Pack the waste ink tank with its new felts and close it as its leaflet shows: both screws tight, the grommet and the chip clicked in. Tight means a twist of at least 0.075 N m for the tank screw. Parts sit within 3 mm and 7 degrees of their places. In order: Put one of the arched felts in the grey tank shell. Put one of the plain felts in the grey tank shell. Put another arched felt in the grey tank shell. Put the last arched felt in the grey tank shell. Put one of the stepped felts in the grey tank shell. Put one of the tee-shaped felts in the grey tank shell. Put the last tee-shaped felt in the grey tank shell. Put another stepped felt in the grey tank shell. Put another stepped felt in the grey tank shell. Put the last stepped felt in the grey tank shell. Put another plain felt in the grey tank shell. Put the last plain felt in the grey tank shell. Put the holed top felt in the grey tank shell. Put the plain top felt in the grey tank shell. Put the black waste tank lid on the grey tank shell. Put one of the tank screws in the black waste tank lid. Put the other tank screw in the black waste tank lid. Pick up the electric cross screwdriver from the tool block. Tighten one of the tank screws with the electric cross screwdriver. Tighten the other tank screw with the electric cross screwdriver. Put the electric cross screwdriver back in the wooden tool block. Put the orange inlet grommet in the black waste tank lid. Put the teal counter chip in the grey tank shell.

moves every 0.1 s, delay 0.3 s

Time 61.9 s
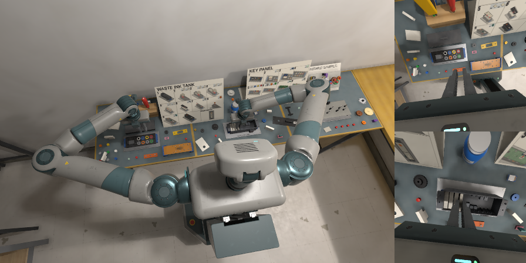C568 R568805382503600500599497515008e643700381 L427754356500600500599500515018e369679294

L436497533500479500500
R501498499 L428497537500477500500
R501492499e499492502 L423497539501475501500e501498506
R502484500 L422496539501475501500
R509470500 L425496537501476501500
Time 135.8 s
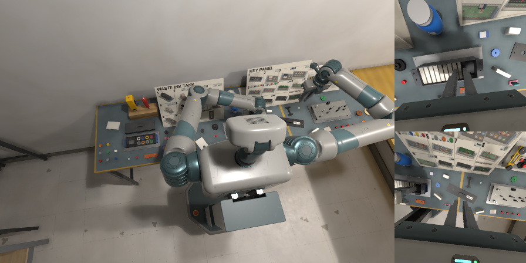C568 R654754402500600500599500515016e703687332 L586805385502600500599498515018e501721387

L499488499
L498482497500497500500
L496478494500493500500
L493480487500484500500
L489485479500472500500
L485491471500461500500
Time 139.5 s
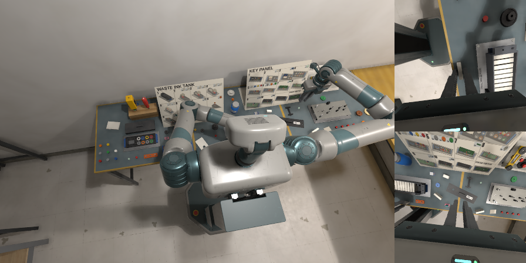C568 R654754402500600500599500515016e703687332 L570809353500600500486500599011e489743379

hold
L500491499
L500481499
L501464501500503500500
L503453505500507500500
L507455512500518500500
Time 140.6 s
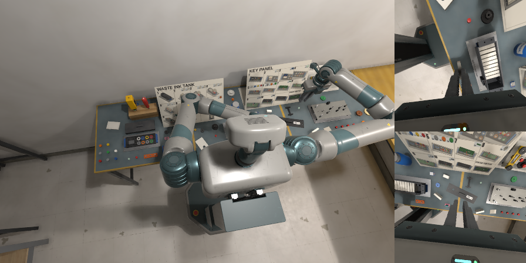C568 R654754402500600500599500515016e703687332 L572793357500600500507500600008e492733384

L516497527501537499500
L515498525501534499500
L514499523501532499500
L513500523500532500500
L514501524500534500500
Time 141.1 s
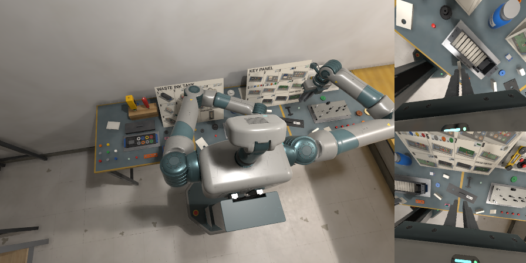C568 R654754402500600500599500515016e703687332 L579790368500600500554500584008e496722388

L515502525500536500500
L515503525501536499500e515493499
L515503525501535499500
L512502522501530499500
L510501517501524500500
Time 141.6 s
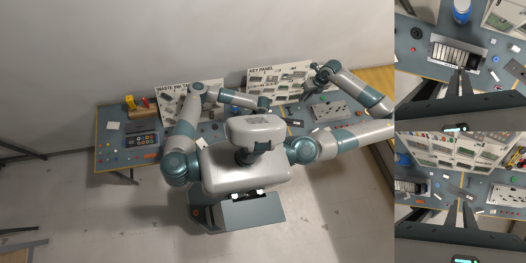C568 R654754402500600500599500515016e703687332 L585791378500600499586501550008e500716389

L505500510500515500500
L502500504500508500500
hold
hold
hold
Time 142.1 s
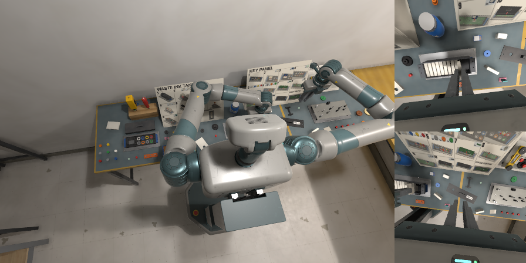C568 R654754402500600500599500515016e703687332 L589792386500600500599500517008e505714389

L499503498
L499507498500500501500
L499511497
L500513497
L500513496
L500513496
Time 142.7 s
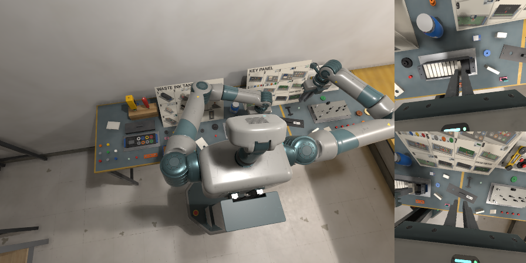C568 R654754402500600500599500515016e703687332 L589793386500600500599500516008e505714389

L499514497
L499515499
L499516499
L499516499
L499511499
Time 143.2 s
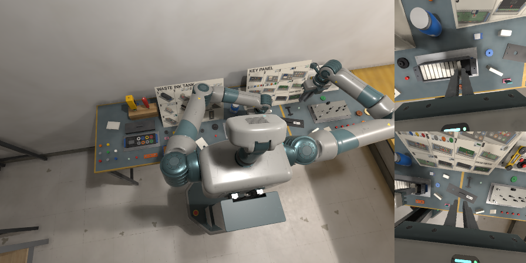C568 R654754402500600500599500515016e703687332 L590799385499600500599501516008e506717388

L499506499
hold
hold
hold
L499499499500500500510
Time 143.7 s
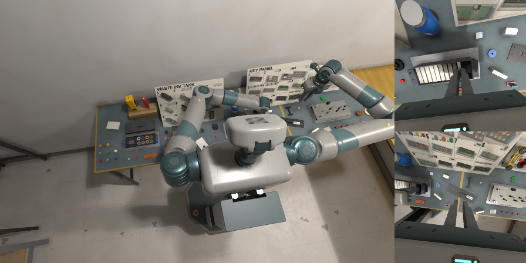C568 R654754402500600500599500515016e703687332 L590805385499600500599501515008e506720386

L499499499500500500508
hold
hold
R499499498500501500512
R497502497500505500500
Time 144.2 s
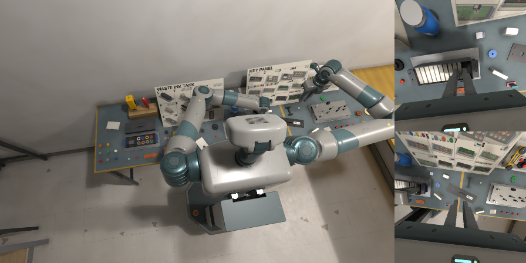C568 R654754402500600500599500515016e703687332 L589805385499600499599501515016e506720386

R493506495500511500500
R487514492500522500500
R482522488500533500500 L499498499
R477528485500543500500 L499491499
R474532483501549500500 L498483499
R472534482501552500500 L491475498
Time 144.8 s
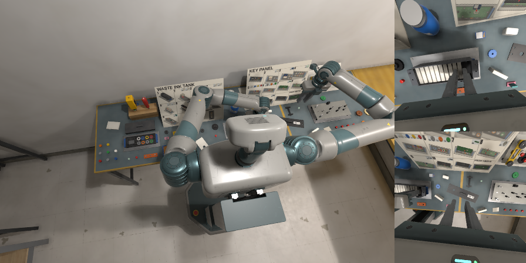C568 R653756401500600500600500505028e703687332 L589805385499600499599501515016e506720386

R472535481500554500500 L481472497
R471535482500554500500 L461472495
R471535482500554500500e494500519 L441474493e470489510
R471535482500554500500e493500521 L425475491e429487512
R471535482501554501500e492501523 L417476490
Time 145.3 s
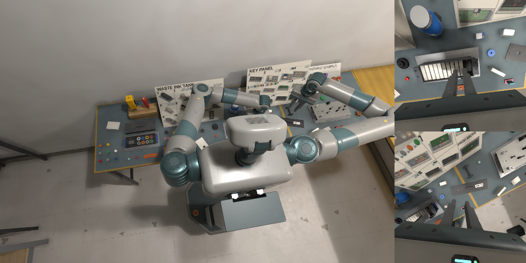C568 R643769395500600500583500444028e702688336 L588799385499600500599501516016e504717388

R472535482501554501500 L413476489
R472534481501554500500 L413476489
R474533482500552500500 L414476488
R476530483500548501500 L414476489
R480524487500538501500 L413476489
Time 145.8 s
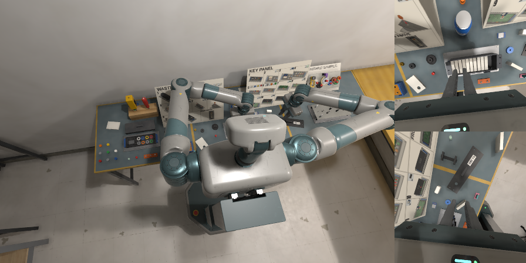C568 R632784388500600500522500403028e699688344 L561789382500600500599500515016e477711392

R486517490500527501500 L413476489
R491509494500515500500 L413476488500500500500
R496503496 L413476488
L413476488
L413476489e418473443
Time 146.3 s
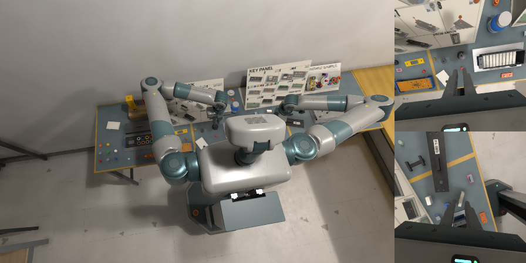C568 R623795383500600500462500407028e695692354 L527779378500600500599500515016e443703387

Re500497502 L414476489
R500499499501500500500 L414476489
L414476489
R499499499 L413476489
R499499499500500500500 L413476489
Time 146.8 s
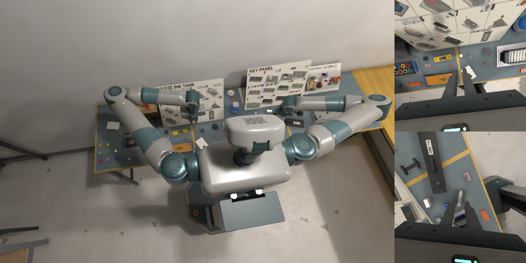C568 R623796382500600500457500410028e694693355 L492770374500600501599499515016e408693367

L414476489
L419477489e464491414
L426479490e473492422
L441484492
L458489494
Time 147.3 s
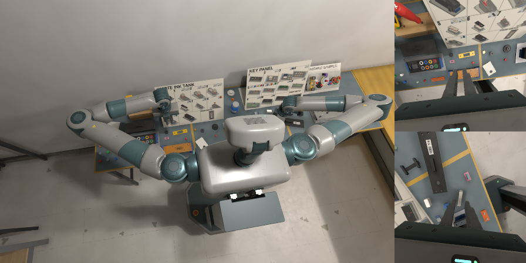C568 R622796382500600500457500410028e694692355 L458761370501600500599499515016e382687331

L477493497
L489496498
hold
hold
L500499499
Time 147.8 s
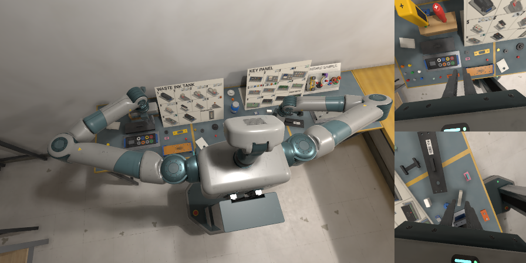C568 R622796382500600500457500410028e694692355 L436754367501600500599499515016e375685307

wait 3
R501500499 L501500500
hold
hold
L501499499
hold
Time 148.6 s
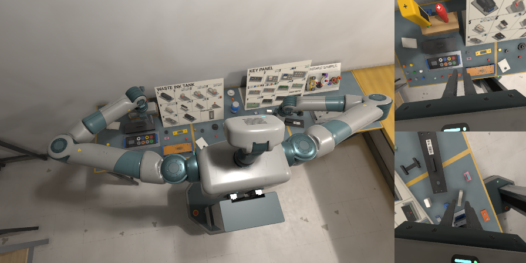C568 R622796382500600500457500410028e694692355 L435754367500600500599500516016e375685307

hold
R500507500
R500515500e497511504
R500526500500499500500e494514509
R500531499
R500529499
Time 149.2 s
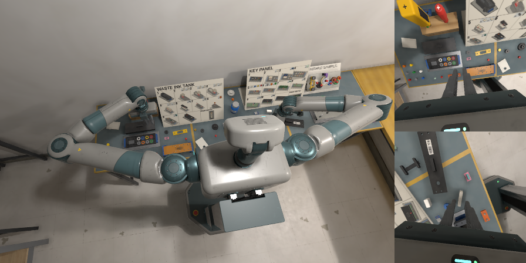C568 R623797382500600500457500410028e694693355 L435754368500600500599500516016e375685307

R500522499
R500512499
hold
hold
R500500499
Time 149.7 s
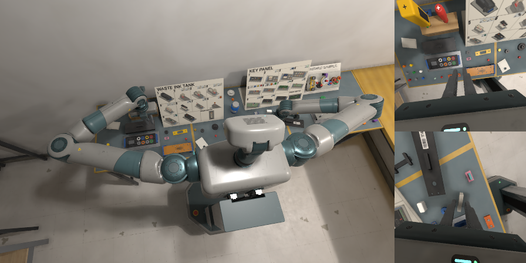C568 R623808382500600500458500409028e692698358 L435754368500600500599500515016e375685307

R500500499500500500472
hold
hold
hold
hold
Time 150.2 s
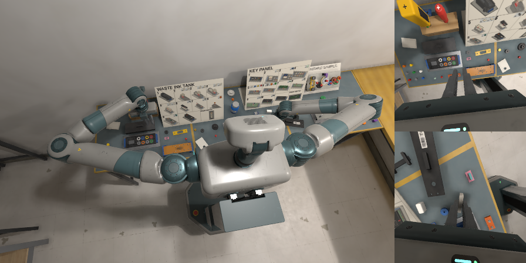C568 R623809382500600500457500410011e692698359 L435754368500600500599500516016e375685307

hold
R500492499
R500482499
R499464500500497500500
R497452500500492500500
R491453500500481499500
R487464500499471498500e495486512
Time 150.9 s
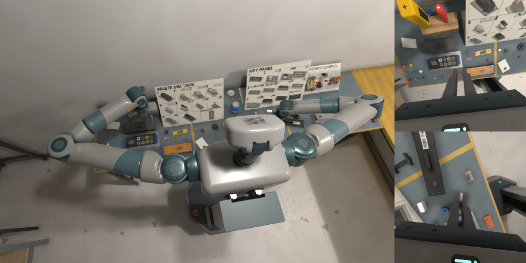C568 R623806382500600500458500409008e692698358 L435754368500600500599500516016e375685307

R484478501499466497500
R484488502499466497500
R484493503500465498500
R484495502500464498500
R485496502500466498500e485496524
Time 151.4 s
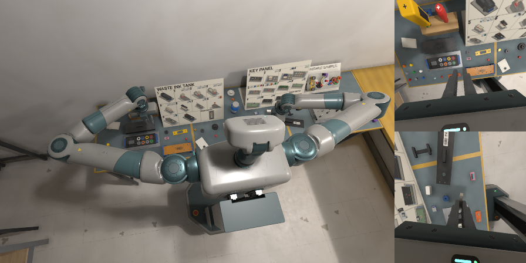C568 R618791383502600500487500401008e693692358 L435754367500600500599500516016e375685307

R486497501500469498500e485496523
R487498502500472499500e486495520
R487499502501473499500
R487499502501474499500
R487500501501472499500
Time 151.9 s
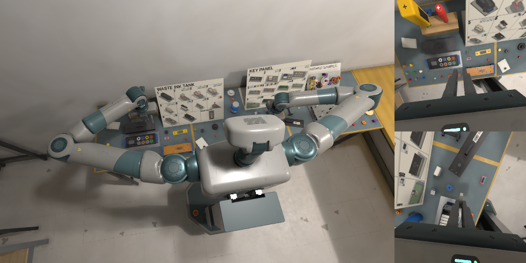C568 R612790384505600501533500406008e687691367 L435754367500600500599500516016e375685307

R485501502501467499500
R482502502501461499500e481497522
R480502503502458499500e482501521 Le500499502
R479501503502457499500e485505517
R481501503502460499500
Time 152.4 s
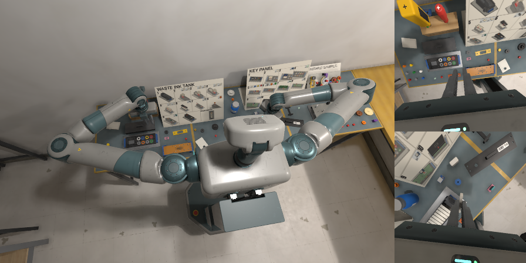C568 R607790385505600504568500426008e682690374 L435754368500600500599500516016e375685307

R482501503502463499500
R481501503503462500500
R480502503503460500500
R482501502502465500500
R487501502502473500500
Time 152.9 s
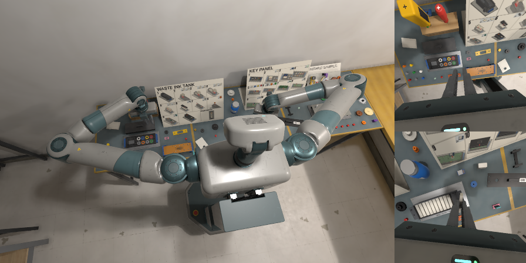C568 R599791387503600509597500474008e676691380 L435754368500600500599500515016e375684307

R492500501501484500500
hold
hold
hold
R501499499
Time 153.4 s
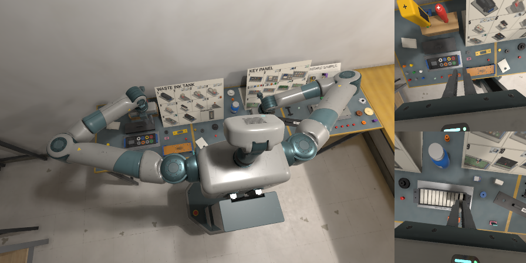C568 R593792388498599512599500514008e672691385 L435754368500600500599500516016e375684307

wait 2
R501503497500500501500
R501507496500500502500
R501511495
R501512495499500502500
R501511495497500501500
R501510498495500500500
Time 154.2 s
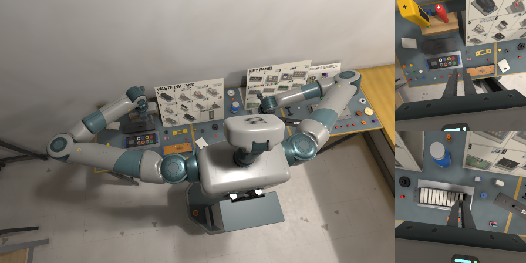C568 R593792387498599512599500515008e672692384 L435754368500600500599500516016e375684307

R500508500492500499500
R500509501490500498500
R500512501491500498500
R500516500
R500518500498500500500
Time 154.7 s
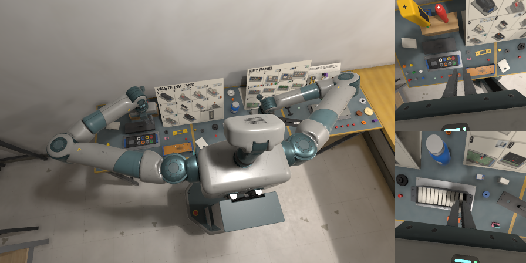C568 R593797387497600507599502515008e672694384 L435754368500600500599500516016e375684307

R501517500
R501512499
hold
hold
hold
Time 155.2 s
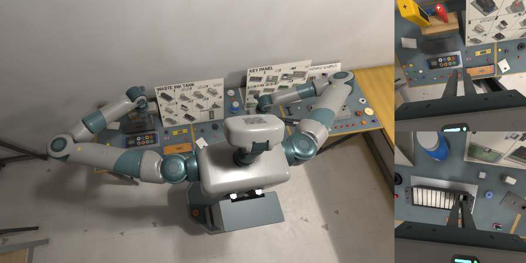C568 R593803387498600499599502515008e669696387 L435754368500600500599500515016e375684307

hold
R500499499500500500510
R500499499500500500508
hold
hold
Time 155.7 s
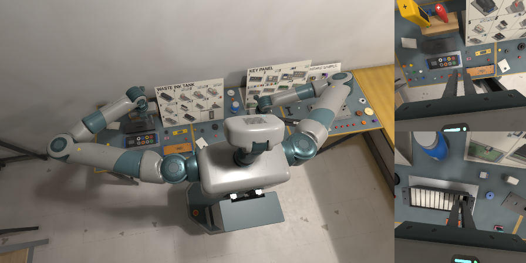C568 R593805387498600499599502515013e669697387 L435754368500600500599500516016e375684307

R501495500
R501488500
R505481499500501500500
R511478498500503500500
R526480496500508500500e528492473
R546486494500515500500e545500451
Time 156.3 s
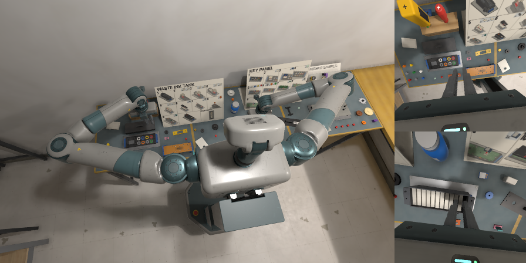C568 R593803387498600499599502515016e669696387 L435754368500600500599500516016e375684307

R566493492500521500512e557499432
R580497490500525500500
R587499489500527499500
R589499488500529499500
R589499489500529499500
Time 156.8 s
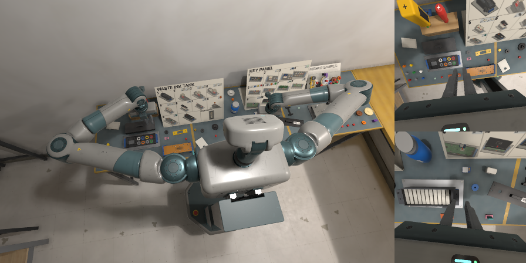C568 R608797386498600500600502498028e682694373 L435754368500600500599500515016e375684307

R590499489500529499500
R590499489500529499500
R591499489500529499500
R591499488500529498500e508502431
R590499489500529498500e505503439
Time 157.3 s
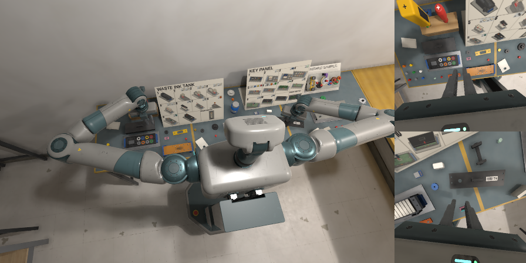C568 R643797382498600500592502460028e702692336 L435754367500600500599500516016e375684307

R587499488500529499500e502503449
R583499489500527499500e500502460
R571499490500523499500e499503473
R554499493500517499500
R534499495500511499500
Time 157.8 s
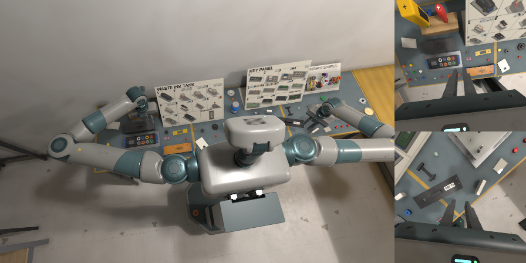C568 R679797378499600500569501427028e706693308 L435754367500600500599500516016e375684307

R518499497500506499500
hold
hold
hold
hold
